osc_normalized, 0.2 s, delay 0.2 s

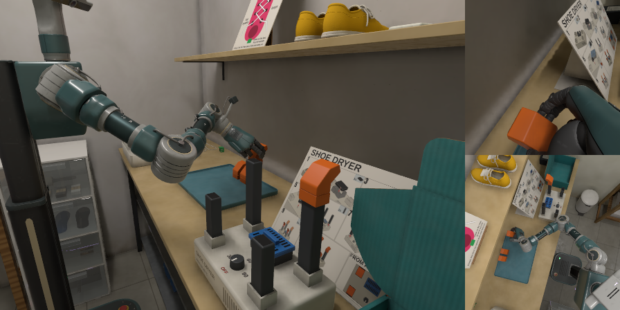R 647 -188 199, 67 20 -71, 16 -98 -13, 41, tips 15 18 124, 24 74 125, 6 75 125, -10 43 56, -22 41 51. Base. Camera 93 -1032 497, 45 84 -30, 88 -48 -1

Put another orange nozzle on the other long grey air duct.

[-0.139, -0.198, 0.140, 0.000, 0.000, 0.000, 0.47, 0.000, 0.032, -0.006, 0.002, -0.019, 0.000, 0.000, -0.011, 0.001, 0.000, 0.000, 0.000, 0.000, 0.000, 0.000, 0.000, 0.000, 0.000]
